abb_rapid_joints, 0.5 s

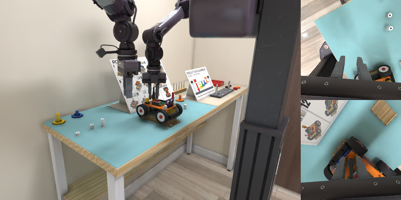R joints 87 13 -121 100 -60 -8 41, 380 -30 97, 0 0 -100, -71 -70 0, 22. L joints 95 63 -119 136 -71 -16 40, 294 224 181, 0 0 -100, 87 -50 0, 27. Torso joints 853. Base. Camera -200 694 364, 61 -74 -29, -77 -64 1
T_ROB_R: MoveAbsJ [87.1,13.0,-120.6,99.7,-59.6,-8.1,40.7], vmax, fine, tool0;
T_ROB_R: g_MoveTo 22.0;
T_ROB_L: MoveAbsJ [95.2,63.1,-118.6,136.4,-71.2,-15.6,40.1], vmax, fine, tool0;
T_ROB_L: g_MoveTo 26.7;
Set_torso [852.5];
Set_base [0.0,0.0,0.0];

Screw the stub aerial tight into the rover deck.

T_ROB_R: MoveAbsJ [92.3,9.8,-126.9,100.8,-53.8,-4.5,-19.3], vmax, fine, tool0;
T_ROB_L: MoveAbsJ [94.0,63.4,-117.2,136.3,-71.9,-15.8,40.0], vmax, fine, tool0;
